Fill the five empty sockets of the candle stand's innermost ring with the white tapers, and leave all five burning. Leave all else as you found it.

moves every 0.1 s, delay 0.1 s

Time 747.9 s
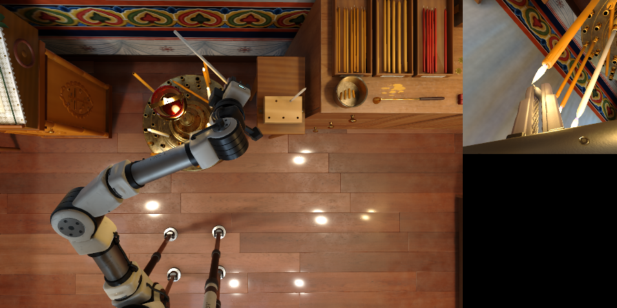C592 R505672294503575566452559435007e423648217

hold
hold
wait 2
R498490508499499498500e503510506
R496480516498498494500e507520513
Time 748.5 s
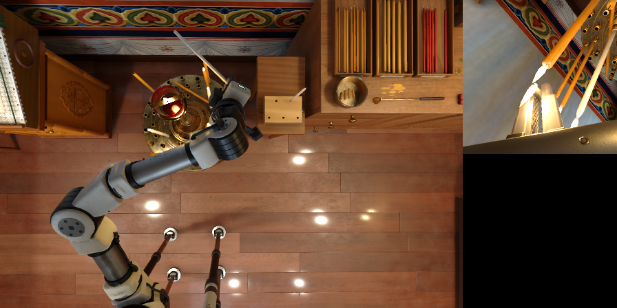C592 R505672294503576565453559434007e424649218

R496471523496497488500e511526516
R496464528495498483500e514521513
R496462527495499478500e511510507
R493462524495499476500e508503503
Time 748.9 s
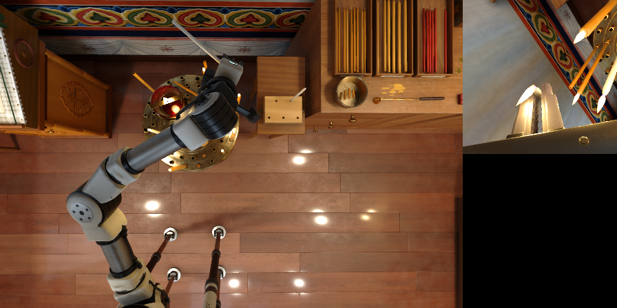C592 R504661303514578561464561429007e428656222

R480466520493497476500
R468473516490495478500
R457484511487493480500
R453493505484492482500
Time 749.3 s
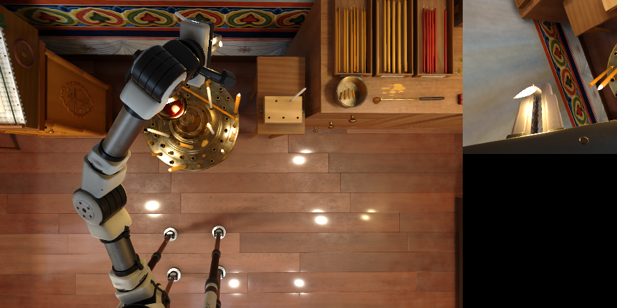C592 R494646312540576551492559419007e428656222

R456504500482494483500
R463512497481497483500
R472520493481500482500
R480525490481502482500
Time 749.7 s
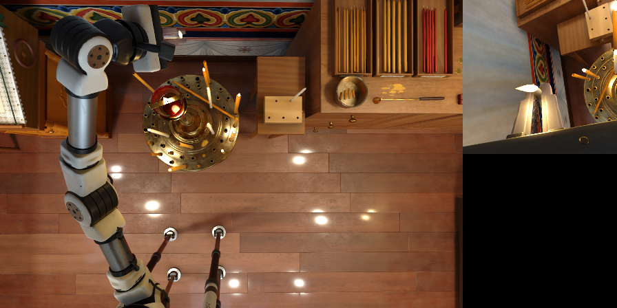C592 R478647312555575536509538408007e424658222

R487533484482504483500
R492539478483505486500
R496538477486505490500
R499533478490505495500
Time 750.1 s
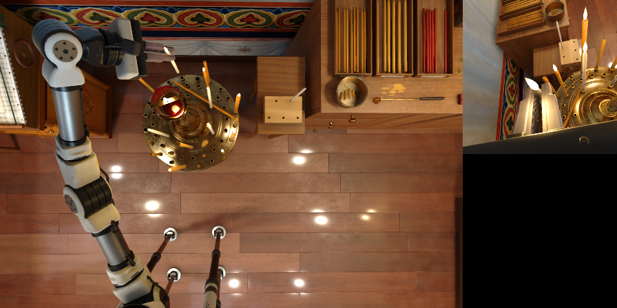C592 R471663304574566512510507401007e412677223

R501527486495503498500
R501522495
R501513499
hold
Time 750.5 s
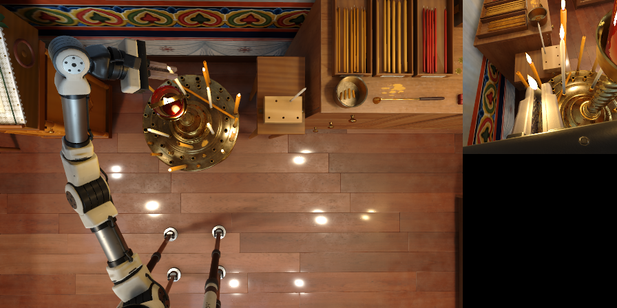C592 R471673300577564505507500400007e408686223

hold
hold
R501502500
R502503500
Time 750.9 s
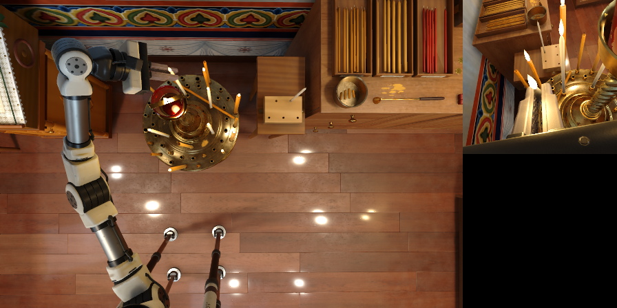C592 R471674300577564505507500400007e408686223

R502504500
R501504500
R500505500
R499504500
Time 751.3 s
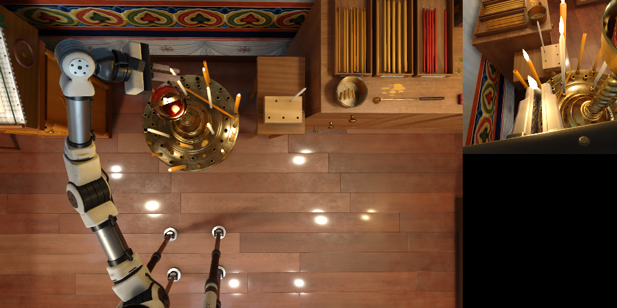C592 R471675300577564505507500400007e408688223

R500505500
R500505500
hold
hold
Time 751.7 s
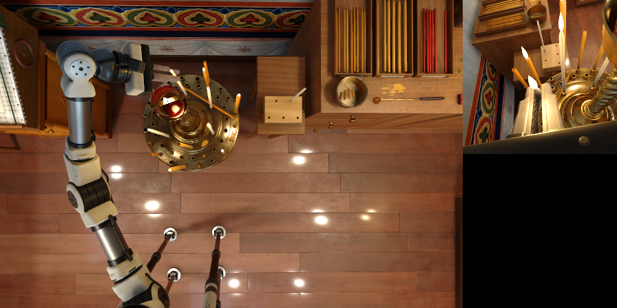C592 R471676299577564506507500400007e407689222

hold
R501501501
R501498501
R501497500
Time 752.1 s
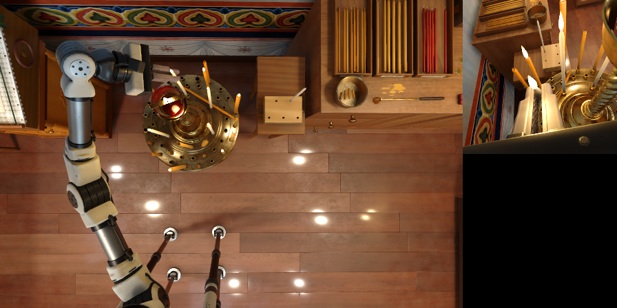C592 R471676300577564505507500400007e408688223

hold
R500500499
R500503500
R500504500
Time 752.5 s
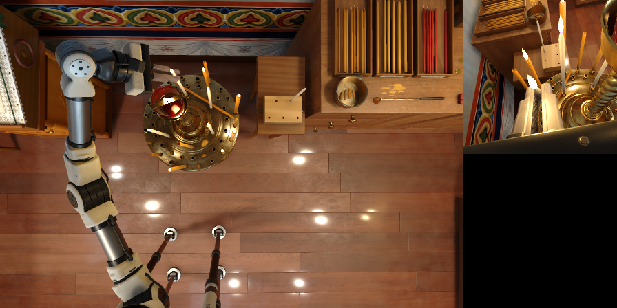C592 R471676299577564505507500400007e407688222

R500504500
hold
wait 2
R500500500
R501497500
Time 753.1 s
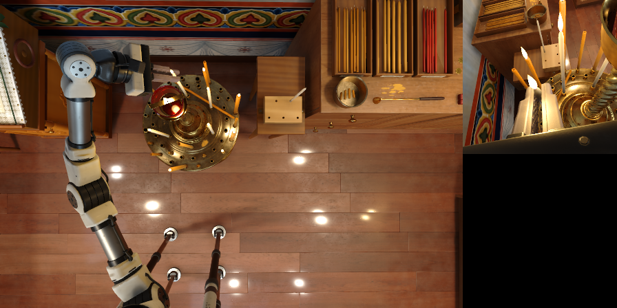C592 R471676299577564506507500400007e407689222

R500497500
hold
R500501500
R500503500
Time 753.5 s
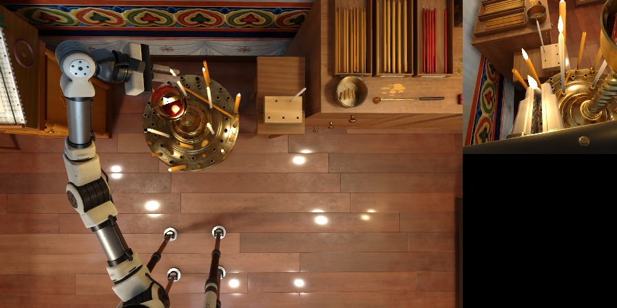C592 R471676299577564505507500400007e407688222

R500504500
R500503500
R500503500
hold
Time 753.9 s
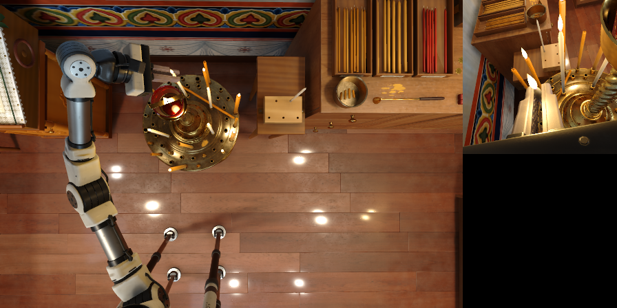C592 R471676299577564506507500400007e407689222

hold
R501500501
R501497501
hold
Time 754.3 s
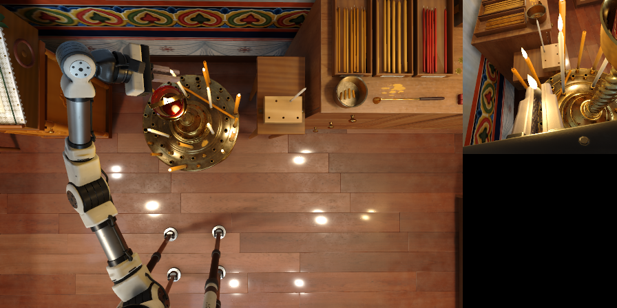C592 R471676299577564505507500400007e407688222

R501498500
R501501500
R501503501
R500504500
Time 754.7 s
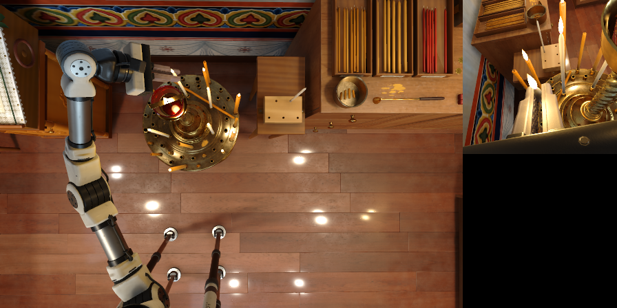C592 R472676299577564505507500400007e408688223

R500503500
R500503500
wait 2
R500500501
R500497501
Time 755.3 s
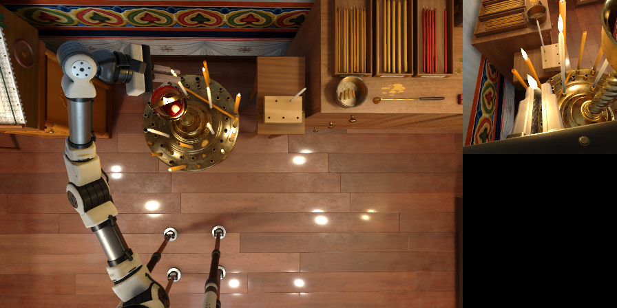C592 R472676299577564506507500400007e407688222

R500497500
R500498498
R500501499
R500503500
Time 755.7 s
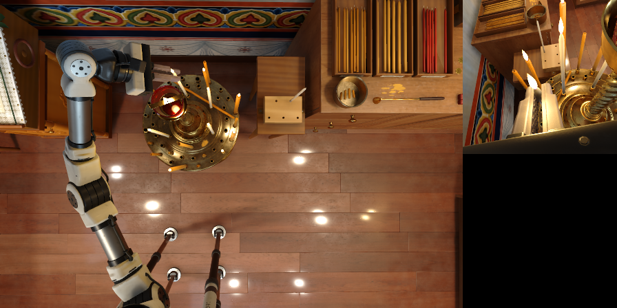C592 R472676299577564505507500400007e407688222

R500504500
R500503500
R500503500
hold
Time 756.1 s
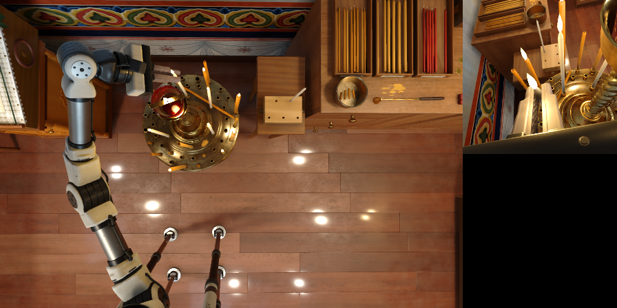C592 R472676299577564506507500400007e407689222

hold
R500500501
R500498501
R500497501
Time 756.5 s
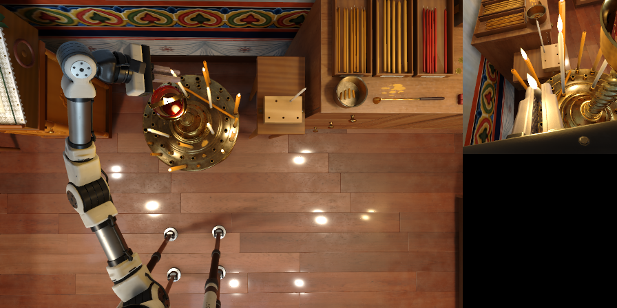C592 R472676299577564505507500400007e407689222

R499497501
R499500501
R500504501
R500505500
